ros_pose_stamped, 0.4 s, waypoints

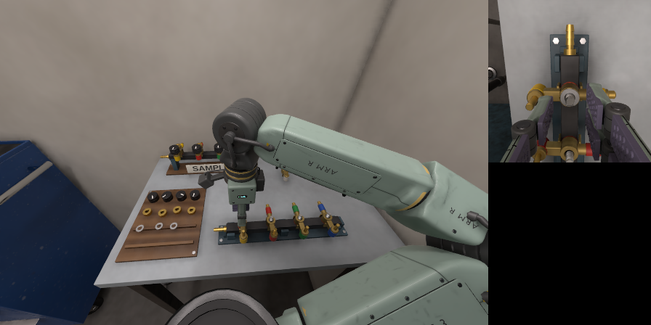R 465 -89 103, 1 1 -100, 97 -23 1, 32. Base. Camera 237 -26 468, 73 -23 -64, -30 -95 0
pose: {position: {x: 0.4645, y: -0.0894, z: 0.1033}, orientation: {x: 0.785, y: 0.619, z: 0.005, w: 0.000}}
gripper: {position: 0.0317}
base: {forward: 0.0000, left: 0.0000, turn_left: 0.000}

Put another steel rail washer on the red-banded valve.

pose: {position: {x: 0.5184, y: 0.0414, z: 0.0794}, orientation: {x: 0.785, y: 0.619, z: 0.003, w: 0.000}}
base: {forward: -0.0001, left: 0.0001, turn_left: 0.000}
